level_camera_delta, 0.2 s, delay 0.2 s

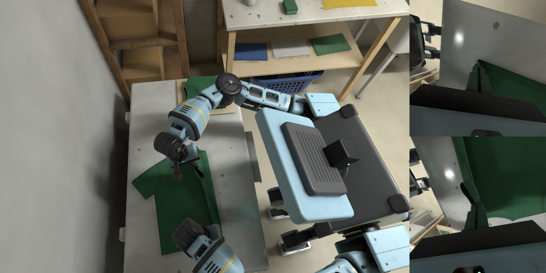R -69 993 416, 33 94 7, -92 33 -18, 2. L 19 1044 157, 43 90 9, -88 44 -17, 4. Base. Camera 1940, -2 88 48, 100 3 0

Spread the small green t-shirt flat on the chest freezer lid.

R467523494501500492499 L490508498502500487497 B500500500
